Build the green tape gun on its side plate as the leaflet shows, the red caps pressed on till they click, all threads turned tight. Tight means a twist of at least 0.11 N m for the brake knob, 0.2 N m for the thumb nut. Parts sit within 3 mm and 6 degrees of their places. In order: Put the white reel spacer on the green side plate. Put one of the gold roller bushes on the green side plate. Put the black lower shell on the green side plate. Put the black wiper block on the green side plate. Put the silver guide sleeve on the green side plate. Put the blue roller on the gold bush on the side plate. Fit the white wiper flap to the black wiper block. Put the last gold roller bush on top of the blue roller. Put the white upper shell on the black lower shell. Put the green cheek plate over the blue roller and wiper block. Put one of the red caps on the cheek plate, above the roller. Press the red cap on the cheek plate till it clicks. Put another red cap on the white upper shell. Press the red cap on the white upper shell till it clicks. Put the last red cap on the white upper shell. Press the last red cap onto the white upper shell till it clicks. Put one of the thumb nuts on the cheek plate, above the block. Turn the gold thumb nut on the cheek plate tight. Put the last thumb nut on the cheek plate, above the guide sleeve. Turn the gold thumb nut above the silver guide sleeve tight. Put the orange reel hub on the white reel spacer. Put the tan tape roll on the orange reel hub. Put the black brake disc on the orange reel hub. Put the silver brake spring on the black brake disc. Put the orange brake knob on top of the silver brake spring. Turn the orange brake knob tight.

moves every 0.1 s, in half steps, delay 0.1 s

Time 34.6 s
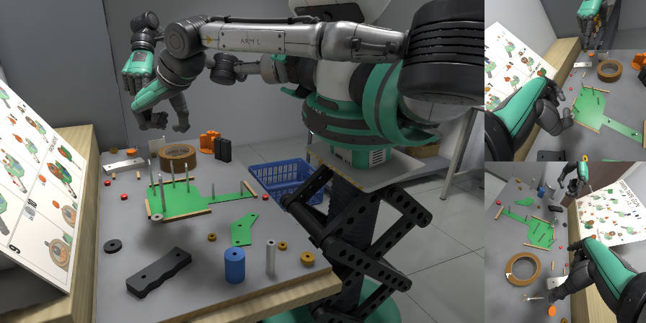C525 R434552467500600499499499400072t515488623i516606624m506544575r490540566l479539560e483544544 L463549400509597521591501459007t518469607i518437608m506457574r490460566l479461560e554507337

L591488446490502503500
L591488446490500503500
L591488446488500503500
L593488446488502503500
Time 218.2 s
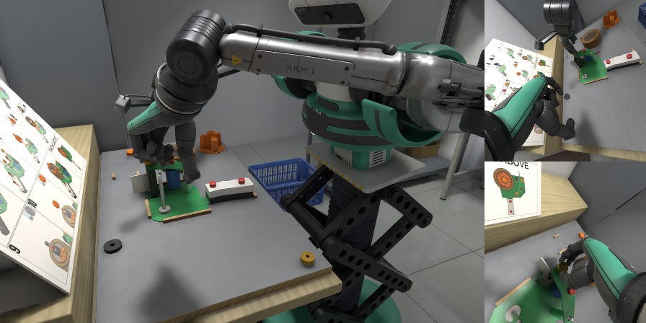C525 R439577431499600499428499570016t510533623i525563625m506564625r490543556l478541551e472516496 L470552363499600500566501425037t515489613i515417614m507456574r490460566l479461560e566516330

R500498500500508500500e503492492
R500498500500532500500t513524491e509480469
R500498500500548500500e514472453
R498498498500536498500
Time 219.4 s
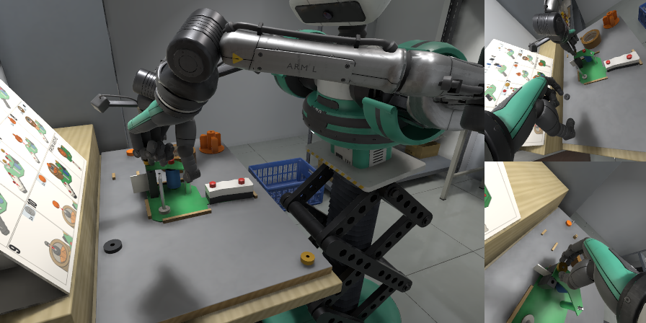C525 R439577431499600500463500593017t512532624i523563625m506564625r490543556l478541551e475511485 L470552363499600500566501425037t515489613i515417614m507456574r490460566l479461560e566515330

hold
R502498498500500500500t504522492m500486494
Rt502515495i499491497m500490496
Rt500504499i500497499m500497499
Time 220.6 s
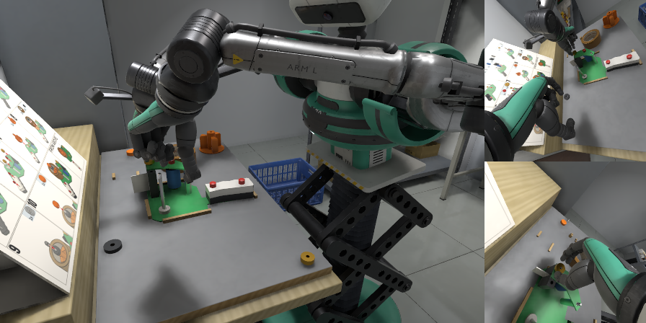C525 R439573430499600500465500594033t520524624i523571625m506573625r490541558l478541553e476510485 L470552363499600500566501425037t515489613i515417614m507456574r490460566l479461560e566515330

Rt497498500
R502494498500498500500t498496500i500503500m500503500r500500504
R515478489500486500500t499495500i500505501m500505500l500500502
R534464475500470500500t499495500i500505500r500500502
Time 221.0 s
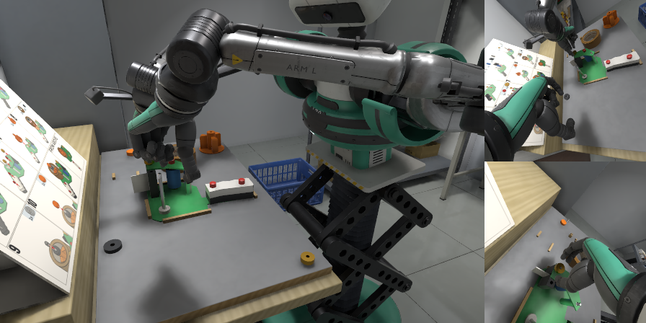C525 R439573430499600500465500594038t516520624i524573625m506574625r490540564l479540558e476510485 L470552363499600500566501425037t515489613i515417614m507456574r490460566l479461560e566515330

R556472459500452500500i500503500
R571490446500438500500l500499501e512474499
R577498442500432500500r500500501e512476495
R577498442500432500500e512478495
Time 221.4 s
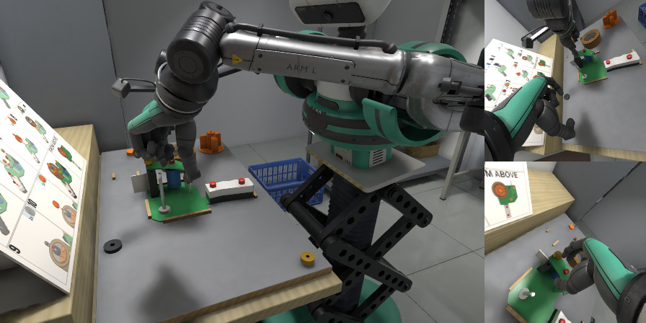C525 R452569421499600500431499573047t515516624i524578625m506578625r490540566l478539559e479503485 L470552363499600500566501425037t515489613i515417614m507456574r490460566l479461560e566515330

R575498442498432500500e510482495
R577498442498432500500
R577498442498432498500
R577498442500432498500
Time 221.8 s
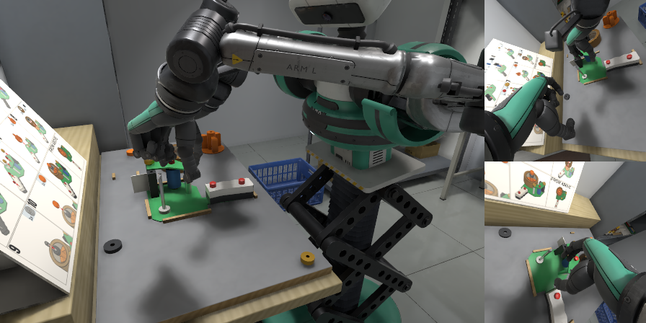C525 R466568410499600500407499536047t515516624i524578625m506578625r490540566l478539560e480501484 L470552363499600500566501425037t515489613i515417614m507456574r490460566l479461560e566515330

R575498442500432500500e507494489
R575498442498432500500e507496487
R577498444498432500500e505500486
R577498444498432498500e503504486
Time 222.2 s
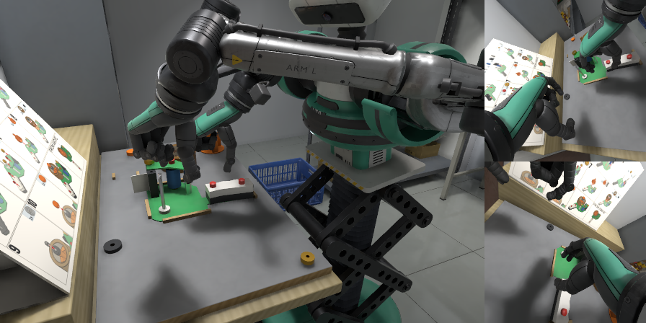C525 R483568398499600500401499486047t515515624i524578625m506578625r490540566l478539560e482500481 L470552363499600500566501425037t515489613i515417614m507456574r490460566l479461560e566515330

R575500442498432498500
R575500442498432500500
R575498442498432500500
R575498442498432500500
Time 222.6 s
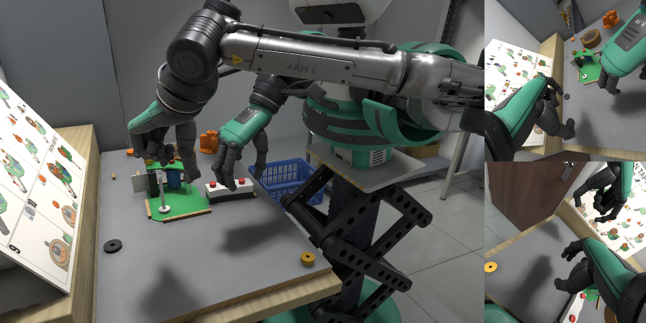C525 R502569384500600500425500434047t515515624i524578625m506578625r490540566l478539560e483502475 L470552363499600500566501425037t515489613i515417614m507456574r490460566l479461560e566515330

R575502442498432498500e505520470
R573510444500432498500e497546466
R571530446500436500500e489584459
R560556451498444500500e492600457
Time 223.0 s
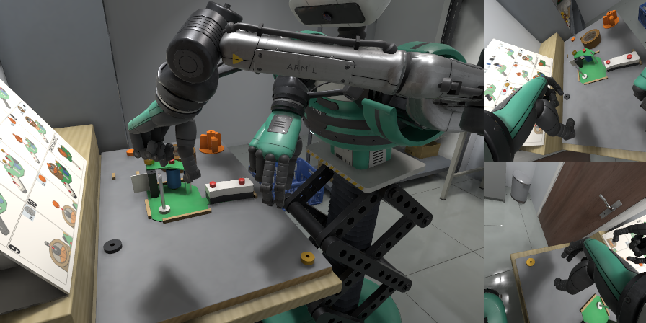C525 R516569373500600501460501408047t515515624i524578625m506578625r490540566l478539560e483507470 L470552363499600500566501425037t515489613i515417614m507456574r490460566l479461560e566515330

R541580465498460498500e495612465
R524594482498478498500e496618480
R508584495e496600496
R502562500e500572500
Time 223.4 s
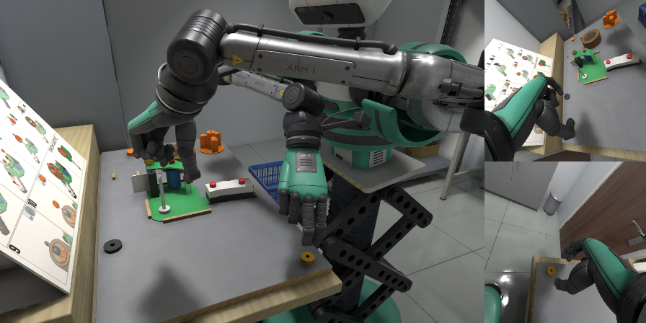C525 R526584366500600501491501400048t515515624i524578625m506578625r490540566l478539560e482530462 L470552363499600500566501425037t515489613i515417614m507456574r490460566l479461560e566515330

R500532500500500500500e502538502
R500512500
hold
hold
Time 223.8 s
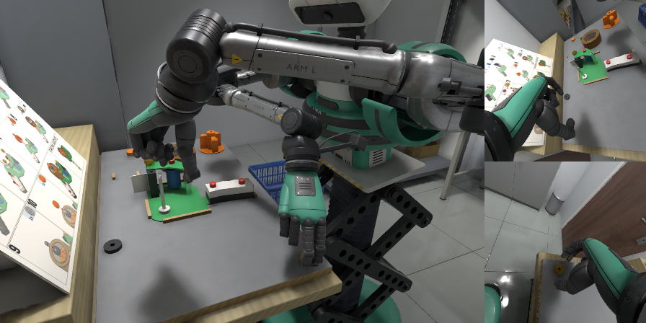C525 R526592365500600500492500400048t515515624i524578625m506578625r490540566l478539560e482540462 L470552363499600500566501425037t515489613i515417614m507456574r490460566l479461560e566515330

R500508502t500503500i500497500m500496500
R500518504t500509500i500491500m500491500e500524504
R502520504498500500500t500512500i500488500m500488500e500534504
R502516502t500511500i500488500m500488500e502530504
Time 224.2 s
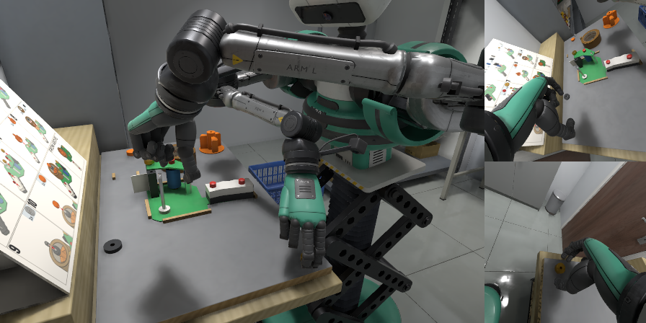C525 R526595366501600500492500400037t515520624i524573625m506572626r490540566l478539560e482544463 L470552363499600500566501425037t515489613i515417614m507456574r490460566l479461560e566516330

R500510500t500510500i500493500m500495500e502516502
Rt500503500i500495500m500494500
Rt500499500i500499500m500499500
Rt500504498i499497499m500496498r500500499l501501499
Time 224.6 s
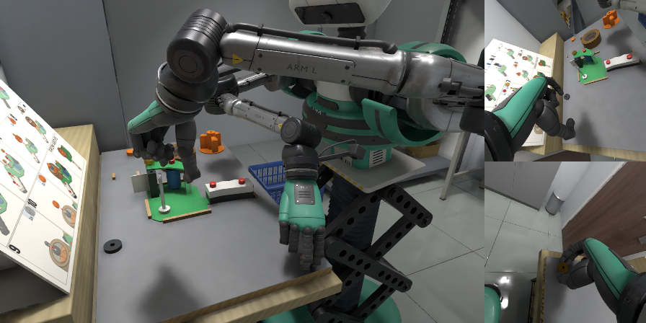C525 R526597366500600499492500400021t515528625i524564626m506564626r490540566l478539560e482546463 L470552363499600500566501425037t515489613i515417614m507456574r490460566l479461560e566515330

Rt501511496i499495498m500495497r500500497l501500497
Rt501514496i499494498m500494497
Rm500495498r500500497l501500497
R498496504500498500500i499493498r500500497l501500497
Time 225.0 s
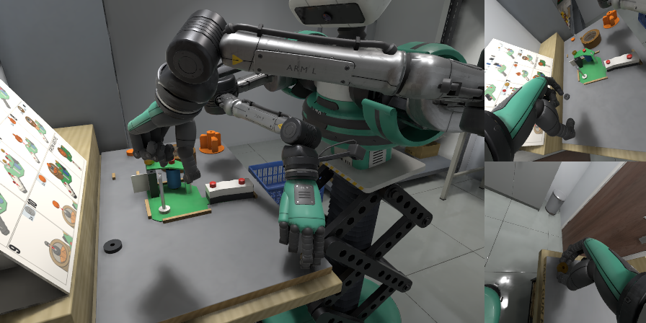C525 R526597366501600500492500400018t515530623i524563625m506562625r490540564l479539557e482546463 L470552363499600500566501425037t515489613i515417614m507456574r490460566l479461560e566515330

R483484517500486500500
R463470533500472500500r500500497l500500498
R443464553500458500500r500500497l500500498
R430466566500446500500
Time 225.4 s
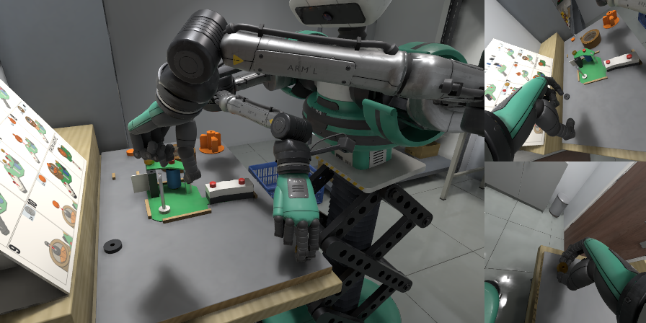C525 R523594369500600500502500400018t515530624i524563625m506562625r491540561l480539555e479545468 L470552363499600500566501425037t515489613i515417614m507456574r490460566l479461560e566515330

R426468570500442500500r500501497l500501498
R426470570502440500500
R426472572502440500500
R426470572502440498500r499501499l500501499
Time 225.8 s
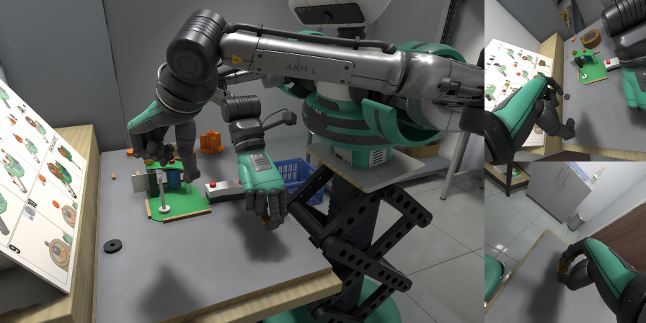C525 R508587383500600500541500409018t515530624i524563625m506562625r491541557l479540552e472543486 L470552363499600500566501425037t515489613i515417614m507456574r490460566l479461560e566515330

R426470572502440498500
R426470572502440498500
R426470570502440500500r500502499l500501499
R426470570502440500500
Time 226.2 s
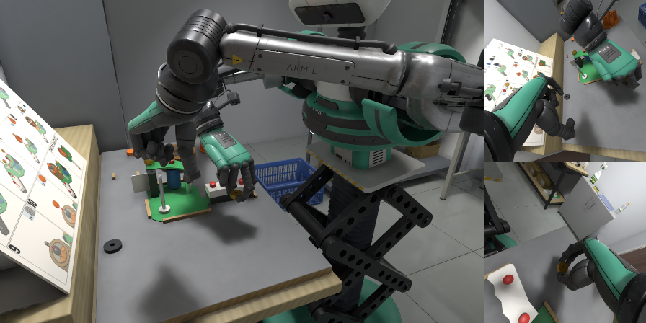C525 R490580400500600500579500439018t515530624i524563625m506562625r490541557l479541551e471545495 L470552363499600500566501425037t515489613i515417614m507456574r490460566l479461560e566515330

R428470572502440500500e496470502
R426468572502440500500e496464498
R426468572502440500500e499470492
R430474570502442500500e499468490
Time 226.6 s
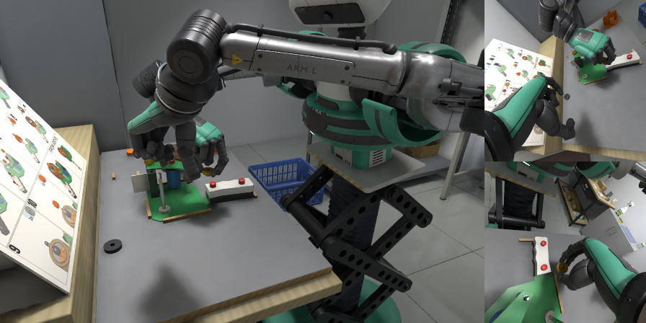C525 R476574413500600500596500473018t515530624i524563625m506562625r490543556l478542551e470541496 L470552363499600500566501425037t515489613i515417614m507456574r490460566l479461560e566515330

R443486557502454500500e499464494
R460500541504468500500e498470496
R480504522504482500500e500482496
R493500507
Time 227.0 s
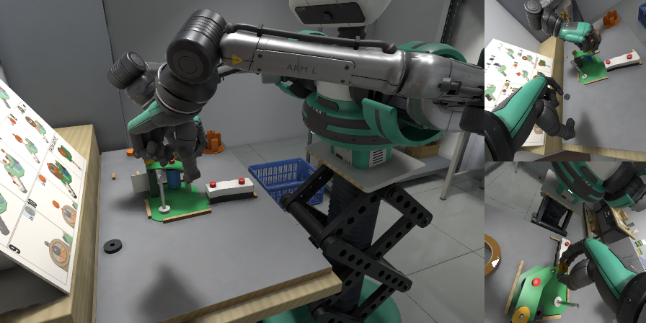C525 R464571425500600500600500507018t515530624i524563625m506562625r490543556l478542551e470535495 L470552363499600500566501425037t515489613i515417614m507456574r490460566l479461560e566515330

hold
hold
hold
hold
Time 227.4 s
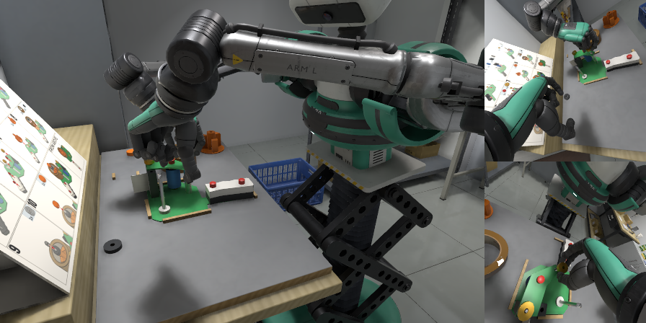C525 R463572426500600501600500509018t515530624i524563625m506562625r490543556l478542551e470534495 L470552363499600500566501425037t515489613i515417614m507456574r490460566l479461560e566515330

R502508500
R504516502e499498506
R502516502e499494506
R500512502e500492504
R500514500
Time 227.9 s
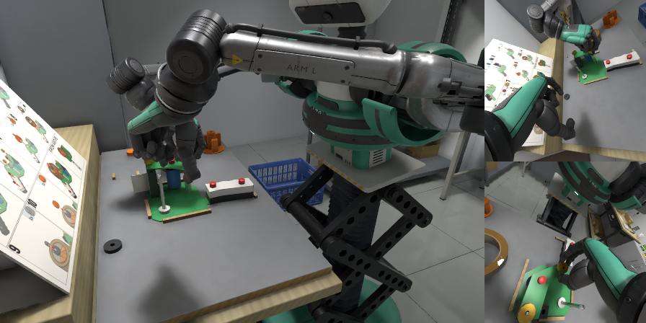C525 R463575426500600501600500510018t515530624i524563625m506562625r490543556l478542551e470533496 L470552363499600500566501425037t515489613i515417614m507456574r490460566l479461560e566515330

R500512500
R500508500
hold
hold
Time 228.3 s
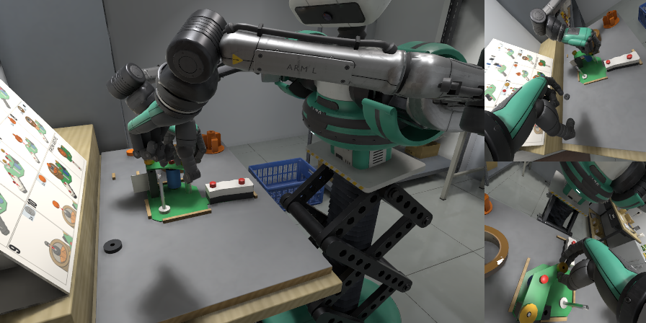C525 R463577426500600501600500509018t515530624i524563625m506562625r490543556l478542551e470534496 L470552363499600500566501425037t515489613i515417614m507456574r490460566l479461560e566515330

R500500500498522500500
R500500500498548500500
R500500502500576500500e498502570
R500500500500596500500
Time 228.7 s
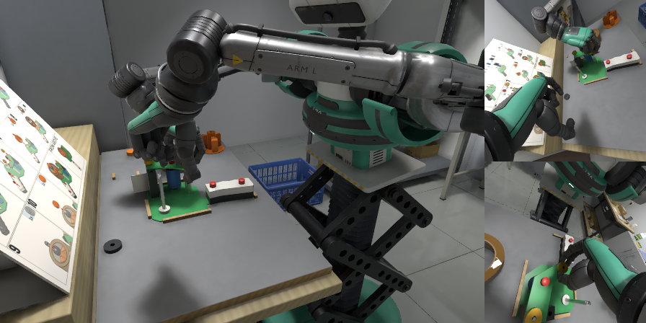C525 R463577426500600501599500486018t515530624i524563625m506562625r490543556l478542551e470534504 L470552363499600500566501425037t515489613i515417614m507456574r490460566l479461560e566515330

R500500500500606500500t503512497m499495499e511496603
R500500500500608500500
R500500500498608502500
R500500502498608502500e527476585
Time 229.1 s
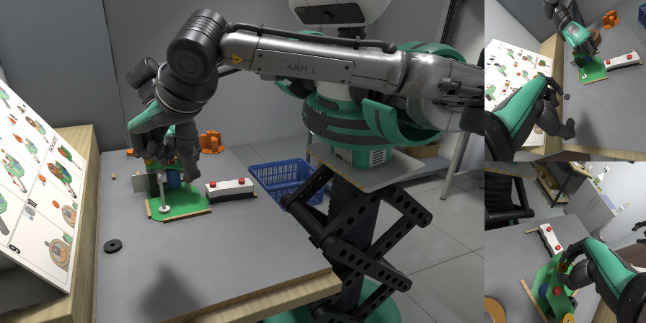C525 R463577426501600501560501420018t516530624i524563625m506562625r490543556l478542551e473533524 L470552363499600500566501425037t515489613i515417614m507456574r490460566l479461560e566515330

R500500502498602500500
R500500500498594500500
R500500500500590500500
R500500500500590500500
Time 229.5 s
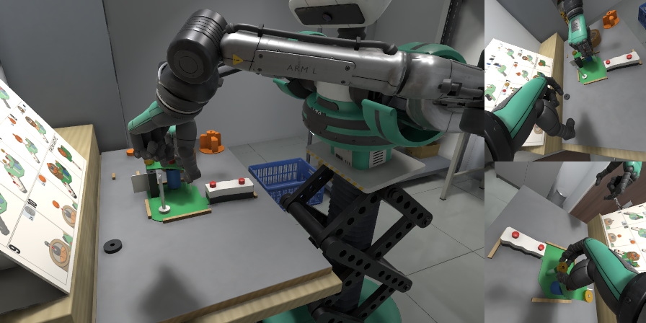C525 R463577427501600500500500400018t516530624i524563625m506562625r490543556l478542551e476528534 L470552363499600500566501425037t515489613i515417614m507456574r490460566l479461560e566516330

R500500500500594500500e497488490
R500500498500598500500
R500500498500604500500
R500500498500608500500
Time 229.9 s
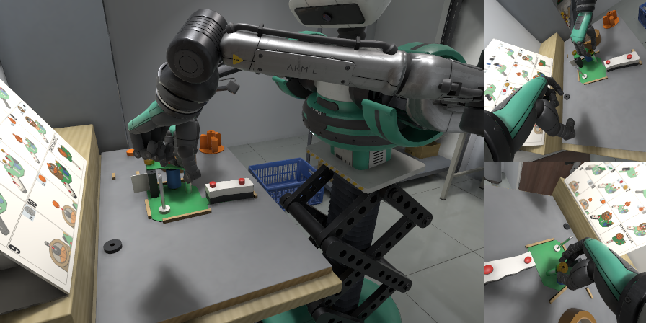C525 R463577427501600500436500423018t516530624i524563625m506562625r490543556l478542551e476525532 L470552363499600500566501425037t515489613i515417614m507456574r490460566l479461560e566516330

R500500498502608500500e476478406
R500500498502610500500t501512497e481472392
R500500500502610500500e489476389
R500500500504610500500e502462388
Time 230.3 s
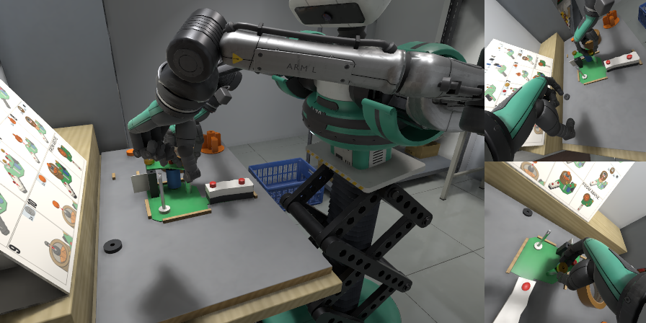C525 R463577427500600498400500491018t515529624i524563625m505562625r490543556l478542551e472521514 L470552363499600500566501425037t515489613i515417614m507456574r490460566l479461560e566515330

R500500500504610498500e517438391 Le502498500
R500502500504610498500e531430398
R500500500504610498500e536440407
R500500500502612498500e529470424
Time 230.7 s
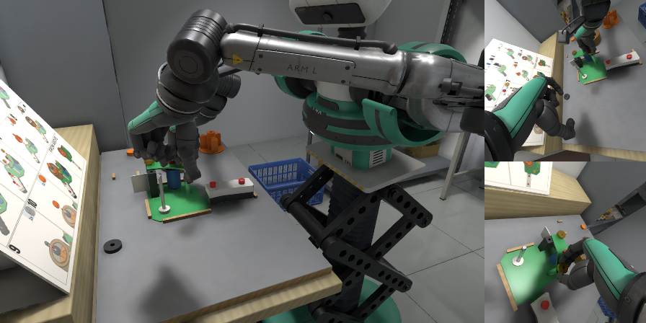C525 R463577427499600499425500566018t514529624i524562625m505561625r490543556l478542551e474510493 L470552363499600500566501425037t515489613i515417614m507456574r490460566l479461560e566515330

R500500500502602498500e521490444
R500500500502560498500
R500500500500522500500
R502500502500504498500
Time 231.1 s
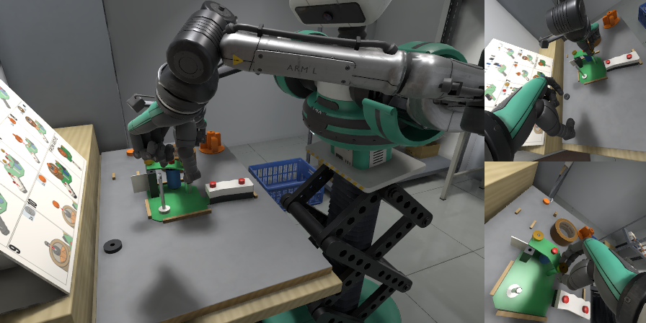C525 R463577427498600501481499598018t514529624i524562625m505562625r490543556l478542551e479506481 L470552363499600500566501425037t515489613i515417614m507456574r490460566l479461560e566515330

Rt504513496
R500500500500498498500t502509498i499496499m500497499
R500500500500494500500t500503500i500499500m500499500
R500500500500488500500t499499500i500501500m500501500
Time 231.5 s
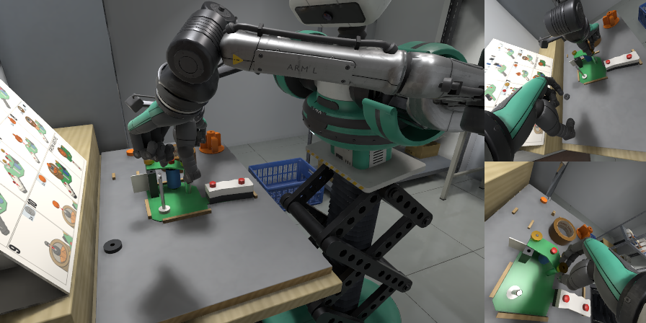C525 R463577427499600501482499598018t515529624i524562625m505562625r490543556l478542551e479506481 L470552363499600500566501425037t515489613i515417614m507456574r490460566l479461560e566515330

R500500500500482500500t499499500i500501500m500502500
R502500500500468500500t499498500i500502500m500503500
R500500500500434500500t500498500i500502500m500503500e504476526
R500498500500402500500t500494500i500507500m500508500r500499502l500499501
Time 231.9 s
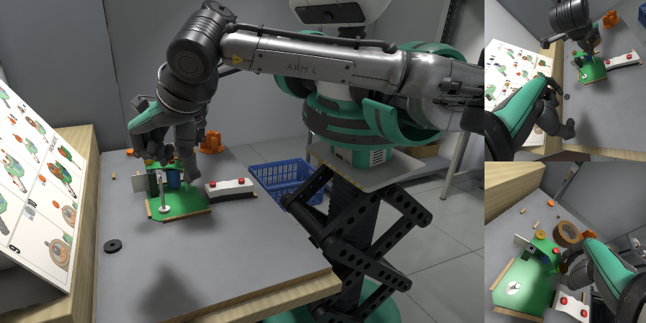C525 R463577427499600500468499595022t514527624i524564625m505564625r490543556l478542551e479505482 L470552363499600500566501425037t515489613i515417614m507456574r490460566l479461560e566515330

R502498500500388500500t501495500r500498504l500499503
R504496500500388500500m501506500r500497505l501498506e499474580
R502498502500388500500i500502500r500499506l500500504
R502500502498386500500i500501500l500499502e499498604
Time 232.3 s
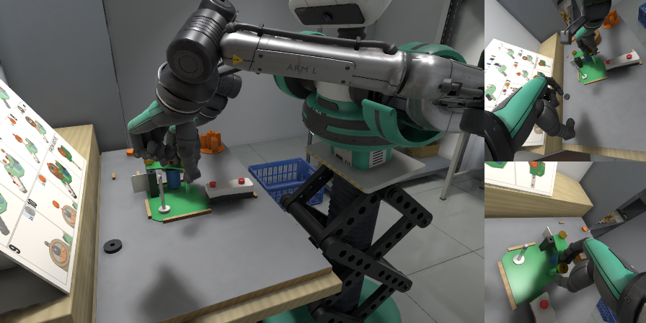C525 R463577427499600500411499545034t514522624i524571625m506571625r490541559l478540553e479499495 L470552363499600500566501425037t515489613i515417614m507456574r490460566l479461560e566516330

R502500502498386500500r500500504l500500502
R500498502498388500500e506520613
R500500502498392500500r500500502
R500500502498396500500l500500502
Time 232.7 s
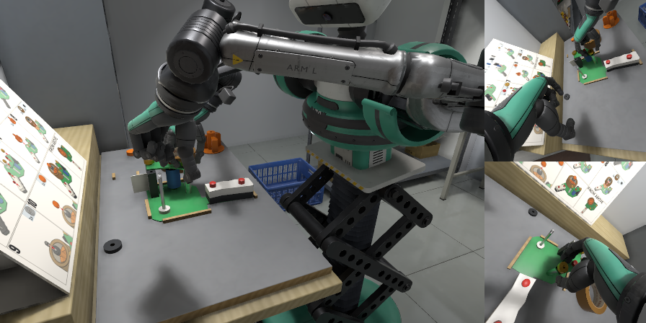C525 R463577427500600500407500464035t515522624i524572625m506572625r490540565l478540557e479501517 L470552363499600500566501425037t515489613i515417614m507456574r490460566l479461560e566515330

R498500502498408500500r500500501
R496500502498420500500e507524541
R496500502498424500500
R496498500498424500500e486564519
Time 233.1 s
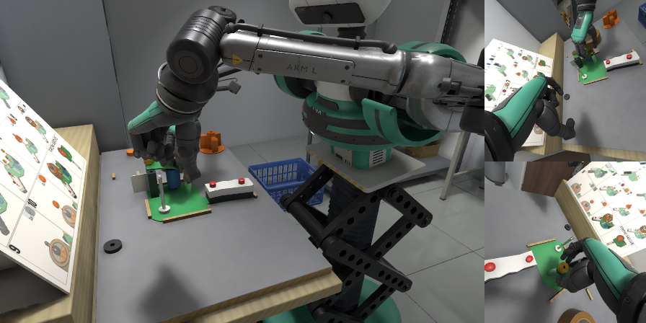C525 R463577427500600500458500409035t515521624i524572625m506572625r490540566l478540559e481509532 L470552363499600500566501425037t515489613i515417614m507456574r490460566l479461560e566515330

R496500500500424498500l501499501e477590510 Le500500500
R496502504500422498500
R496502504500412498500
R498500500500402498500
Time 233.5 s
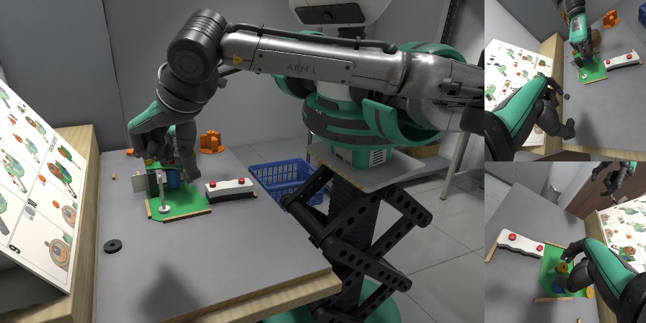C525 R463577427500600500515500401035t515521624i524572625m506572625r490540566l479539560e476524531 L470552363499600500566501425037t515489613i515417614m507456574r490460566l479461560e566515330

R498500498500394498500
R498500498500388500500e472522407
R500500498500386500500
R500500498502386500500e486506386
